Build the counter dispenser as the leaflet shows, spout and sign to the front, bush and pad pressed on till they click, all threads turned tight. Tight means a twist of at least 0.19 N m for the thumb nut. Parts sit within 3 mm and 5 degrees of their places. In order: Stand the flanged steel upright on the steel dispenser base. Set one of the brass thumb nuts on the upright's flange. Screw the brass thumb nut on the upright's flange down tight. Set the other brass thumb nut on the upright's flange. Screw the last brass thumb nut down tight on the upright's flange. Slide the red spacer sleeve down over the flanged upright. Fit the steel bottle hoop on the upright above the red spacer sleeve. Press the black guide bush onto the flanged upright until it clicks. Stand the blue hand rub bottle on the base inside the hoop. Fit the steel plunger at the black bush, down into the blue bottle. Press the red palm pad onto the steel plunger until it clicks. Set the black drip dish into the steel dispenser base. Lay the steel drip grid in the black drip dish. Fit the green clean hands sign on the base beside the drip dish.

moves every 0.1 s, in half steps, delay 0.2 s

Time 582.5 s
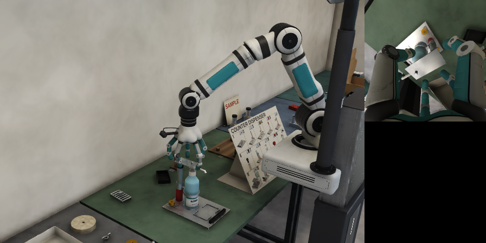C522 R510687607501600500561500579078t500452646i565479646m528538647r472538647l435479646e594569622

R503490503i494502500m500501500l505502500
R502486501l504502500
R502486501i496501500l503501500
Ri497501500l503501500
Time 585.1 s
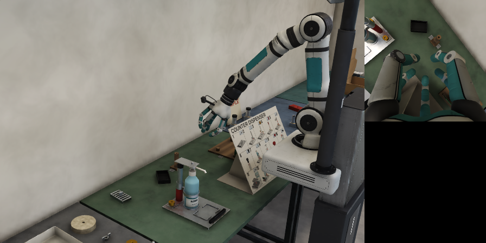C522 R534684679451587498556533576048t500468646i531490647m518526647r481526647l470490646e624560634

R554526614514508499500
R556530612514510496500
R556532612512510494500
R557534611510508490500
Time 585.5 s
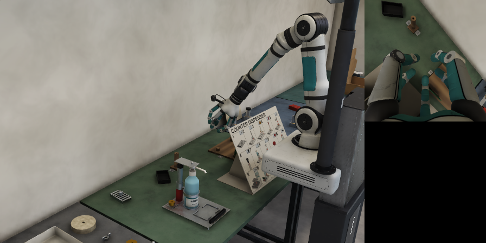C522 R546689703450586510561526575048t500468646i531490647m519526647r481526647l470490646e622561641

R560536610509508486500
R561536609505508484500
R561538606501508480500
R562542604498508477500
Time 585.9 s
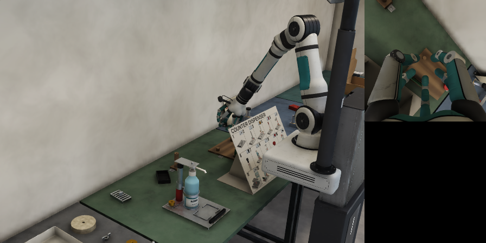C522 R559696728458589519567517572048t500468646i531490647m519526647r481526647l470490646e619565654

R565546604493508474500
R567546601489506473500
R565548594484506469500
R563548585481504466500
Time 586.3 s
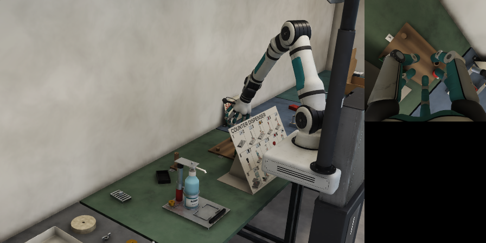C522 R574705750474595517573508568048t500468646i531490647m519526647r481526647l470490646e616572670

R548540565481502469500
R533532542483502476500
R518528520489500486500
R506526505
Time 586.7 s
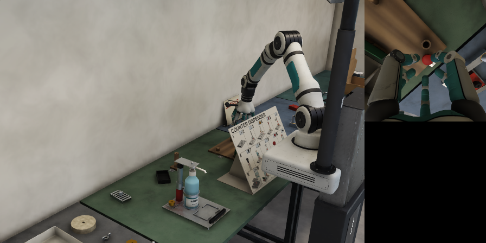C522 R586714766495600504575501566048t500468646i531490647m519526647r481526647l470490646e614585688

R501516498
R498506499
hold
hold
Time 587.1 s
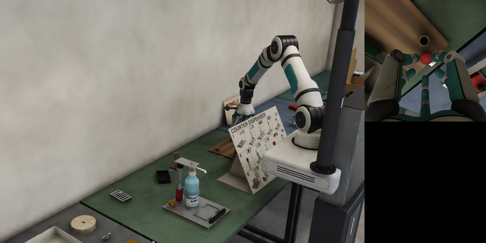C522 R588718767500600500575500566048t500468646i531490647m519526647r481526647l470490646e612591693

hold
hold
hold
R500500497
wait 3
R500516503
